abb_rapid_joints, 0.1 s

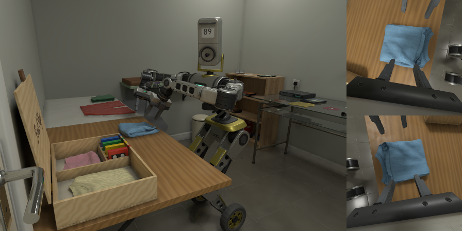R joints 97 48 -88 116 -95 64 -22, 462 -94 100, 35 38 -85, 93 -4 37, 52. L joints 90 41 -81 112 -97 68 -25, 468 55 100, 33 -41 -85, -93 4 -37, 50. Torso joints 257. Base. Camera 950 1094 423, -49 -83 -27, -86 51 1
T_ROB_R: MoveAbsJ [96.6,48.5,-88.5,115.9,-94.9,64.5,-22.4], vmax, fine, tool0;
T_ROB_R: g_MoveTo 52.1;
T_ROB_L: MoveAbsJ [90.3,41.2,-81.3,111.7,-97.2,68.2,-24.8], vmax, fine, tool0;
T_ROB_L: g_MoveTo 49.7;
Set_torso [257.1];
Set_base [0.0,0.0,0.0];

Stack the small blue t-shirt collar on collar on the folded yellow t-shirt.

T_ROB_R: MoveAbsJ [95.9,43.4,-88.2,103.7,-87.2,66.7,-30.1], vmax, fine, tool0;
T_ROB_L: MoveAbsJ [90.1,36.1,-80.8,99.4,-90.5,70.8,-32.0], vmax, fine, tool0;
T_ROB_L: g_MoveTo 54.7;
Set_base [0.2,0.0,0.0];
